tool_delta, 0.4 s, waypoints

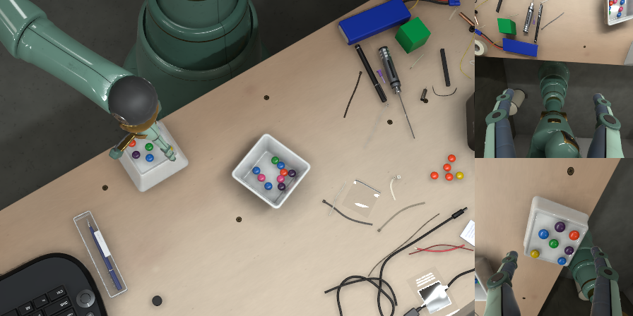R -104 1043 398, 3 100 4, -83 0 56, 83, tips 0 -47 97, 0 47 98. L 159 843 624, 0 100 0, -84 0 -54, 83, tips 0 50 96, 0 -49 97. Camera 1112, 4 94 33, 100 -4 0

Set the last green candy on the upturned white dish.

R498498500500500500486t500510499i500490499 L500500501500500500500
